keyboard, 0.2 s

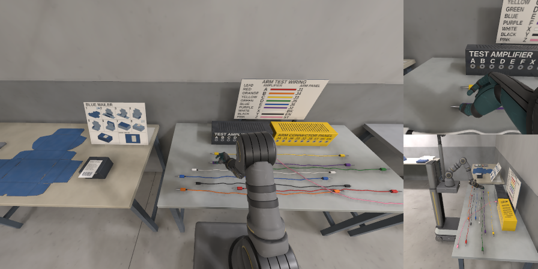R 87 698 497, -65 72 24, 35 0 94, 13, tips 13 22 105, 13 57 105, 6 37 62. Base. Camera 761, 0 70 71, 100 0 0

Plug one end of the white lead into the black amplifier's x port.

> a36 f8 s13 q8 x1
